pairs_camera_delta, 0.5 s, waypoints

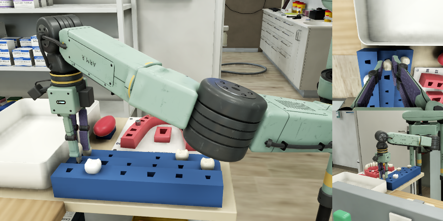R -199 79 677, 1 92 38, 10 -38 92, 20. Base. Camera 402, -1 -92 -38

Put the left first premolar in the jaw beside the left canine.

position x=+29 y=-77 z=+24 rotation rx=+0.1 ry=-13.3 rz=-5.4 grip=-7 | base forward=+0 left=+0 turn_left=+0.0
